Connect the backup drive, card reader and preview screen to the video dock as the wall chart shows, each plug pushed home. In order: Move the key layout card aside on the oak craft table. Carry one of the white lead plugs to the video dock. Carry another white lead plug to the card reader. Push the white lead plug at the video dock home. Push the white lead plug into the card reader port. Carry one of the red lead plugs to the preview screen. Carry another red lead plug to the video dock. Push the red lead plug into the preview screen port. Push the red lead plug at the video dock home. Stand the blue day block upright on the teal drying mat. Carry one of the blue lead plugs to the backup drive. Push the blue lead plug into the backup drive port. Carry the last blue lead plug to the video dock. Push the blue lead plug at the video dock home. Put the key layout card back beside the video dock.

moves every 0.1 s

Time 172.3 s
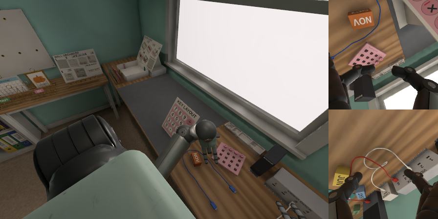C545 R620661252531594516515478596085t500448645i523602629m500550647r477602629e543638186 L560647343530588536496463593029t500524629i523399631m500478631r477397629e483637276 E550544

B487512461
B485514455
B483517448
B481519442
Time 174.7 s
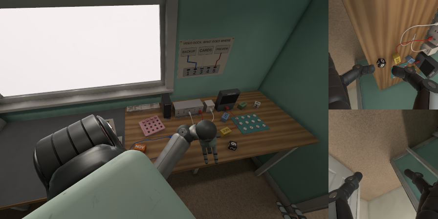C545 R621661252531594516515478596085t500448645i523602629m500550647r477602629e544638187 L560647343530588536496463593029t500524629i523399631m500478631r477397629e484637277 E550544

B491509472
B493506480
B496504488
hold
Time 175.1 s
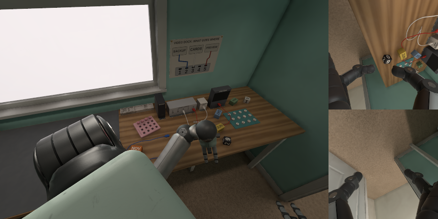C545 R621661252531594516515478596085t500448645i523602629m500550647r477602629e544638187 L560647343530588536496463593029t500524629i523399631m500478631r477397629e484637277 E550544

hold
hold
hold
hold
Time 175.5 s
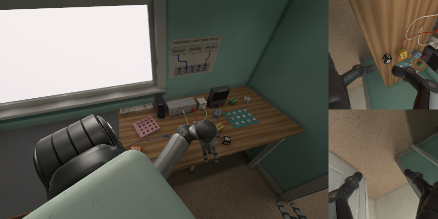C545 R621661252531594516515478596085t500448645i523602629m500550647r477602629e543638187 L560647343530588536496463593029t500524629i523399631m500478631r477397629e484637277 E550544

L495500505499499501500
L492502512499498502500
L487504521498496502500
L481505530497494504500
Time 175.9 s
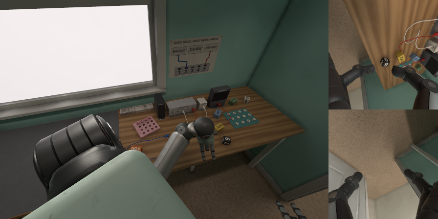C545 R621661252531594516515478596085t500448645i523602629m500550647r477602629e543638187 L556648349527590536494465593029t500524629i523399631m500478631r477397629e486636277 E550544

L476507539496493505500
L473508544495492506500
L472509546495492506500
L472508548494492506500
